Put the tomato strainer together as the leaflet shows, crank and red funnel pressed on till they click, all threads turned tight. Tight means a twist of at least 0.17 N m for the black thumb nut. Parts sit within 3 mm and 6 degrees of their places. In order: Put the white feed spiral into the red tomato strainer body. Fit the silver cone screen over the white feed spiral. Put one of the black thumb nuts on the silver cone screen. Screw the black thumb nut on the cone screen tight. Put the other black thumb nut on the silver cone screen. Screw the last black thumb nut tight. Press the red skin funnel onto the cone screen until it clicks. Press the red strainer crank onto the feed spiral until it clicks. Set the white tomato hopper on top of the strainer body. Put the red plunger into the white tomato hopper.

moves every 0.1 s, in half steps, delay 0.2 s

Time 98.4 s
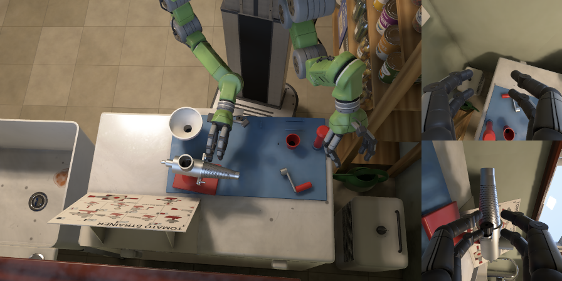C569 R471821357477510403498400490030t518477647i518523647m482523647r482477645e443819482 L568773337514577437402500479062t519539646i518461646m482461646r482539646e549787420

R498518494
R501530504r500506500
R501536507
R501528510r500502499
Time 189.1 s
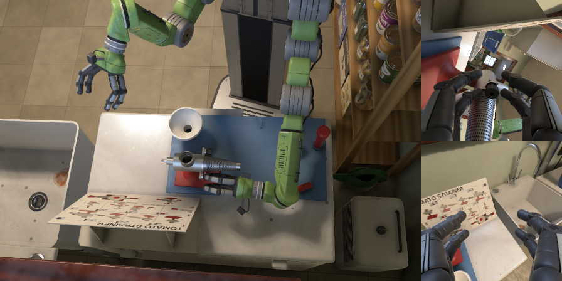C569 R392756380456558431416500554084t518450647i518550647m482550647r482450646e440786456 L465826334402496518496408461031t518523646i518476646m482476647r482524646e537797392

L501502502500498500500t500493500i500508500m500505500r500492500
L500502500t500496500i500509500m500505500r500491500
Lt500496500i500504500m500505500r500496500
Lt500496500i500504500m500505500r500501500
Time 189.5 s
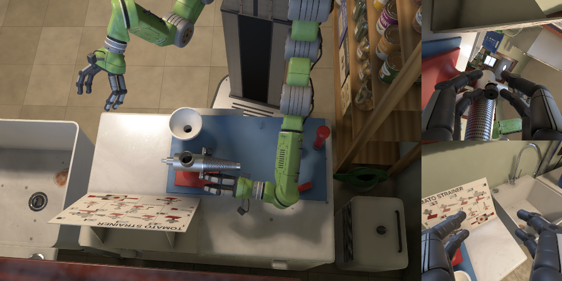C569 R392756380456558431416500554084t518450647i518550647m482550647r482450646e440786456 L465826334402497518496408461026t518520646i518479646m482478647r482521646e537797392

Lt500501500i500501500m500501499r500498499
Lt500494498i500511496m500512496r500487496
Lt500486493i500523489m500524489r500474489
Lt500477488i500532480m500536480r500463479
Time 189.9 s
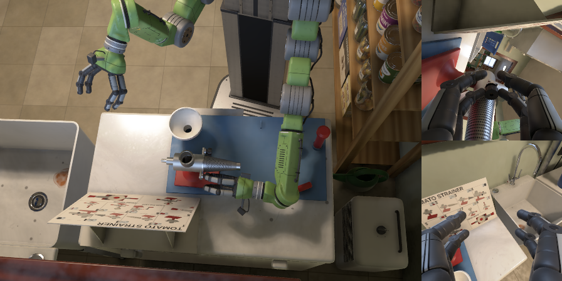C569 R392756380456558431416500554084t518450647i518550647m482550647r482450646e440786456 L465826334402497517496408461015t518516646i518485646m482482647r482519647e537797392

Li500524484m500536479r500463478
Lt501490495i500513493m500528486r500471485
Lt501498499i500503499m500519492r500480492
Lt500505502i500494503m500509497r500490497
Lt500509503i500489505m500503499r500496499
Li500490504
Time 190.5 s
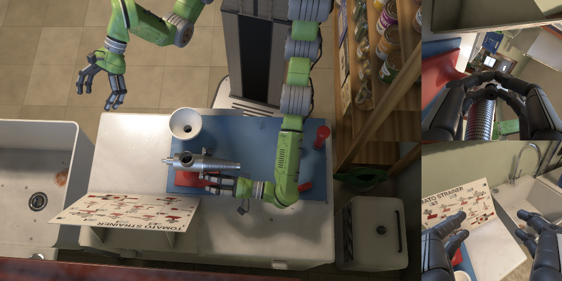C569 R392756380456558431416500554084t518450647i518550647m482550647r482450646e440786456 L465826334402497517496408461000t519509643i518497641m482483646r482516646e537797392

Lt500496498i500504497m500516494r500484493
L500500503497500500500t500483492i500522488m500529486r500470485
L501498502486500502500t500475486i500533478m500541475r500459474
L501496502473500502500t500482490i500525484
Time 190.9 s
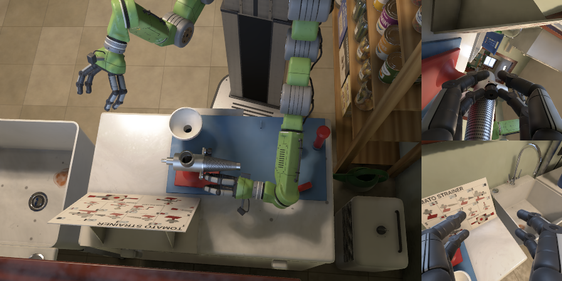C569 R392756380456558431416500554084t518450647i518550647m482550647r482450646e440786456 L465826334402497517496408461010t518515645i518490644m482482646r482517646e537797392

L501496502469500503500t500489494i500516491m500533483r500467482
L501496502466500503500t500495498i500506497m500524489r500475489
L501496502466500503500t500502500i500497501m500515494r500484494
L501496502466500503500t500509503i500488505m500505499r500494499
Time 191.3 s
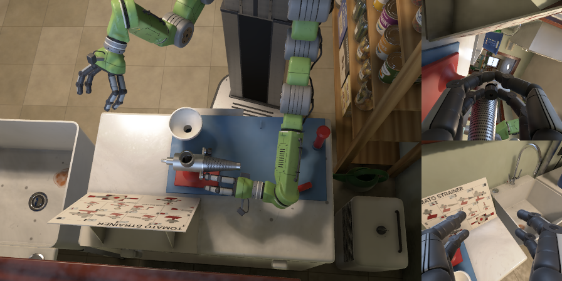C569 R392756380456558431416500554084t518450647i518550647m482550647r482450646e440786456 L465825333402498517497403475000t518508642i518498640m482483646r482516646e537797393

L501496502467500504500t500509503i500488505m500504499r500495499
L501496502467500504500t500502501i500497501m500511496r500489496
L500496503466500503500t500486494i500518490m500527487r500473487
L500498506466502503500t500475487i500533479m500540476r500460475
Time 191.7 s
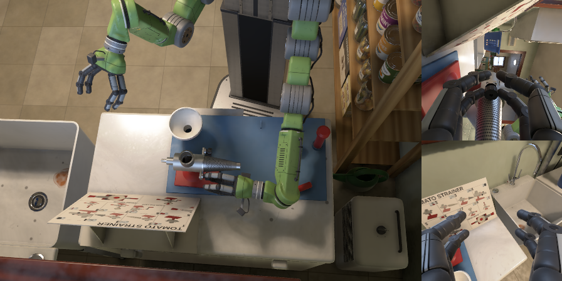C569 R392756380456558431416500554084t518450647i518550647m482550647r482450646e440786456 L465824333402500517499400499011t518516645i518489644m482481647r482518647e537798394

L501498507466502503500t500478487i500529480m500541474r500458473
L501498507466500503500t500486492i500519488m500537479r500462478
L501498507467500504500t500492496i500510494m500529486r500470485
L502500506469500503500t500499499i500502500m500520492r500479491
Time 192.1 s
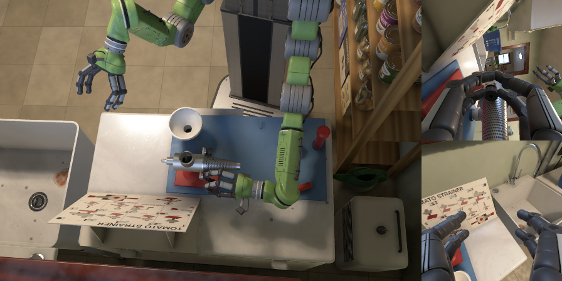C569 R392756380456558431416500554084t518450647i518550647m482550647r482450646e440786456 L465823333402502518502403523000t518508642i518499639m482484646r482516646e537799395

L501500504480500501500t500506502i500492504m500510497r500488496
Lt500510503i500486506m500503499r500495499
Lm500503499
Lt500494498i500507496m500519492r500480492
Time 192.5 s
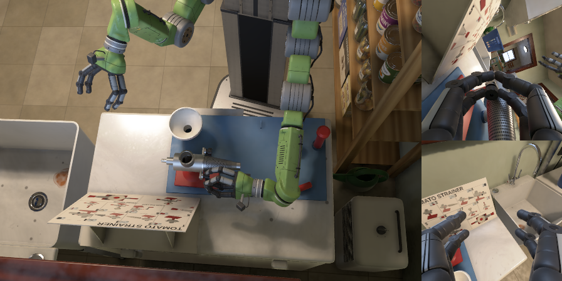C569 R392756380456558431416500554084t518450647i518550647m482550647r482450646e440786456 L465822334401504517503409542000t518511642i518497641m482483646r482517646e538801397

Lt500479490i500528483m500534481r500465480
Lt500474486i500535477m500540474r500458473
Lt500483490i500523484
Lt500489494i500515491m500533482r500465481
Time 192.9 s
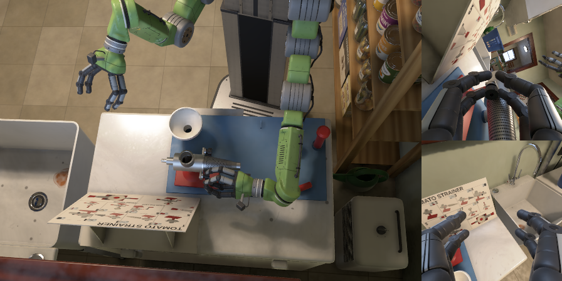C569 R392756380456558431416500554084t518450647i518550647m482550647r482450646e440786456 L465822334401504517503409542000t518509642i518497640m482484646r482517646e538801397

Lt500496498i500506497m500524489r500473488
Lt500502501i500497502m500515495r500483494
Lt500509503i500488506m500505499r500493498
Lt500510504i500486506m500502500r500495499
Lt500509503i500486505m500500499r500498499
Lt500508502i500488503m500497500r500502500
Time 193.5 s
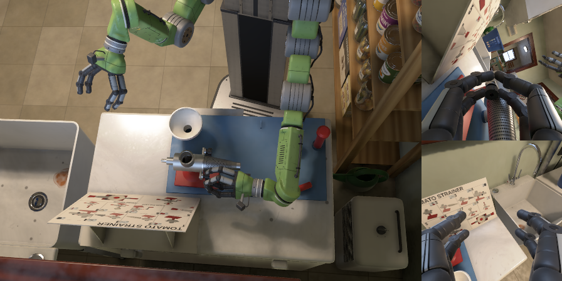C569 R392756380456558431416500554084t518450647i518550647m482550647r482450646e440786456 L465822334401504517503409542001t518512643i518495641m482483646r482517647e538801397

Lt500506501i500489501m500494500r500505500
Lr500505500
Li500497500
hold
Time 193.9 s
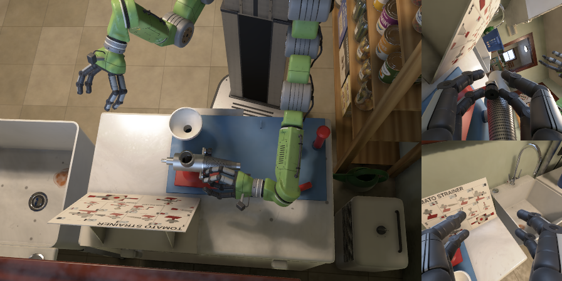C569 R392756380456558431416500554084t518450647i518550647m482550647r482450646e440786456 L465822334401504517503409542029t518523646i518478647m482480646r482520647e538801397

L500502500506500500500
L500502500514500498500t500499500
L502506499531500497500
L502508499547500497500i500501500
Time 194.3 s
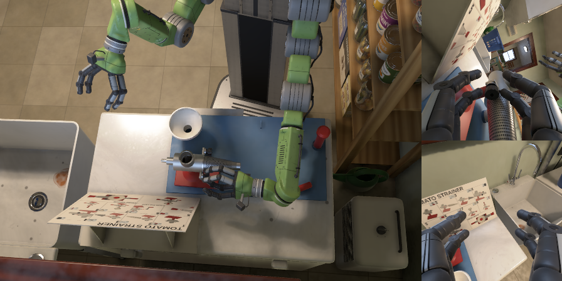C569 R392756380456558431416500554084t518450647i518550647m482550647r482450646e440786456 L465822334401504517503409541034t518525646i518475647m482476646r482524647e538801397

L500510500559500495500
L501512502562500492500
L501512502562500492500
L501510502559500495500
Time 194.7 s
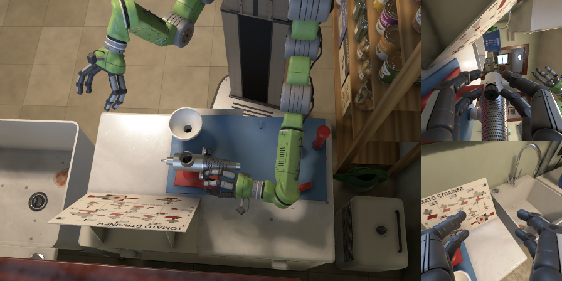C569 R392756380456558431416500554084t518450647i518550647m482550647r482450646e440786456 L465824333402501518501401510032t518524646i518476647m482476646r482524647e537799394

L500508503549500496500
L501506504536500496500
L500502503519500497500
hold
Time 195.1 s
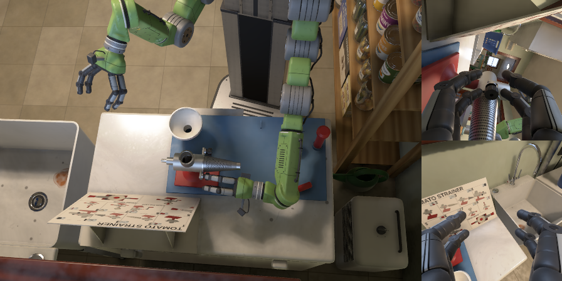C569 R392756380456558431416500554084t518450647i518550647m482550647r482450646e440786456 L465826333402498518497405469032t518524646i518476647m482476646r482524647e537797392

hold
L501502502498500501500r500499500
Lt500494500i500505500m500505500r500495500
L503502503t500490500
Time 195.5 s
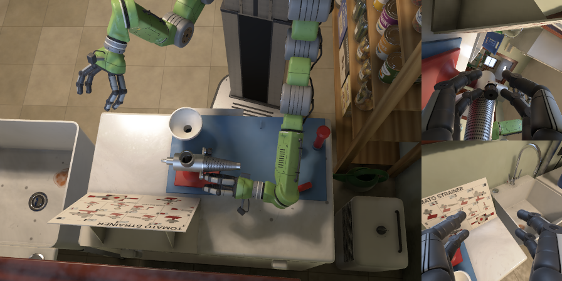C569 R392756380456558431416500554084t518450647i518550647m482550647r482450646e440786456 L465826334402497517496408461032t518524646i518476647m482476646r482524647e537797392

L501502504498500501500t500495500i500505500r500495500
Lt500496500i500505500m500505500r500495500
Lt500498500i500505500m500505500r500498500
Lt500499500i500501500m500501500r500498499
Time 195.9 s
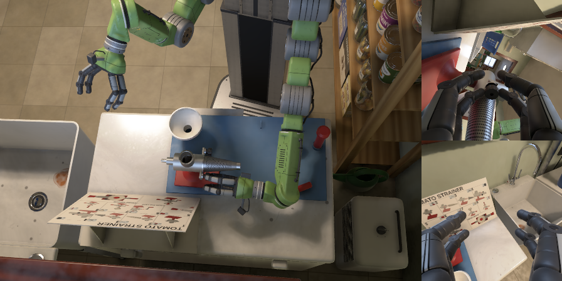C569 R392756380456558431416500554084t518450647i518550647m482550647r482450646e440786456 L465826334402496517497408462019t518516646i518481647m482481646r482519647e537797392

Lt500495498i500507497m500508497r500490496
Lt500489495i500516493m500517493r500480492
Lt500485493i500521490m500524489r500474489
Lr500475489
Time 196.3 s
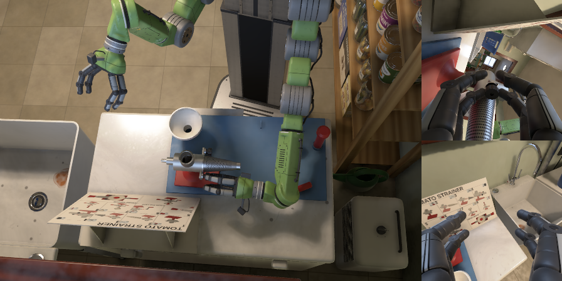C569 R392756380456558431416500554084t518450647i518550647m482550647r482450646e440786456 L465826334402496517497408462009t518512645i518487645m482483646r482518646e537797392

Lt500496498i500507497m500518492r500480491
Lt500503501i500496502m500508497r500490497
Lt500507503i500491504m500503499r500495499
Li500491503
Lt500500499i500500499m500510497r500488496
L501500502498500501500t500492496i500511495m500517493r500481492
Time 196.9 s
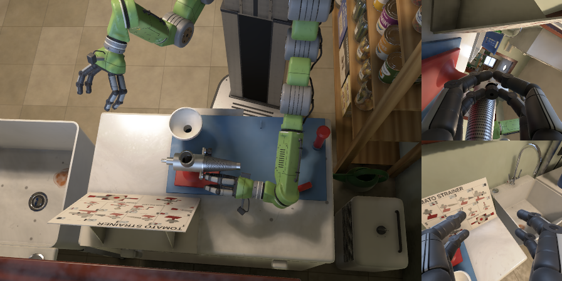C569 R392756380456558431416500554084t518450647i518550647m482550647r482450646e440786456 L465826334402496517497408462002t518510644i518492644m482483646r482518647e537797392

L500500500487500500500t500488495i500518492m500523490r500475489
L500498500476500502500t500489495i500517492m500526488r500472487
L501496502469500503500t500494497i500509495m500522490r500476489
L502496499467500504500t500501500i500499500m500512495r500486494
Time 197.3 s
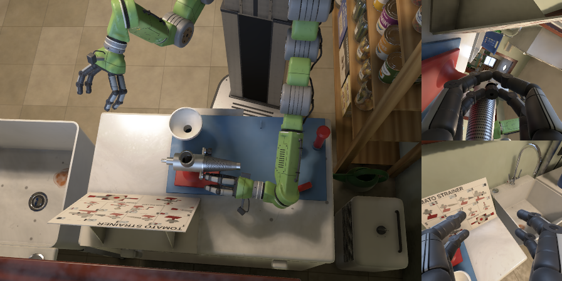C569 R392756380456558431416500554084t518450647i518550647m482550647r482450646e440786456 L465826334402497517497406465000t518507643i518495642m482484646r482517646e537797392

L501496502466500503500t500508503i500490504m500503499r500495499
L501496502466500503500m500503499
L501496502466500503500t500503501i500496501m500507497r500491497
L501496502467500504500t500492496i500510495m500518493r500481492
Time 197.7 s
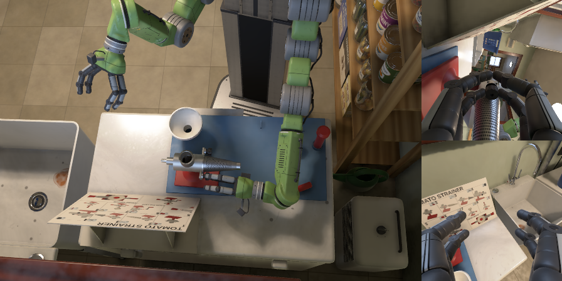C569 R392756380456558431416500554084t518450647i518550647m482550647r482450646e440786456 L465825333402498518499401487000t518509644i518493643m482483646r482518647e537798393

L500496503467500504500t500484492i500522488m500528486r500470485
L501496504466500503500t500483491i500523487m500532483r500466482
L501496504466500503500t500491495i500513493m500528486r500470485
L503496503467500504500t500498499i500504499m500518493r500480492
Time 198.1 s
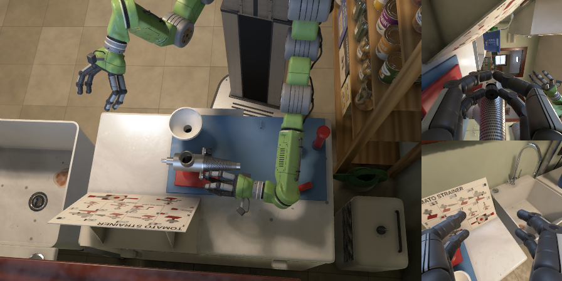C569 R392756380456558431416500554084t518450647i518550647m482550647r482450646e440786456 L465824333402500518501401511000t518507642i518495641m482483646r482518647e537799394

L503498503467500504500t500505502i500494503m500508498r500490497
L501498502469500503500t500508503i500489504m500503499r500495499
L501498502480500501500m500503499
Lt500496499i500504498m500514495r500484494
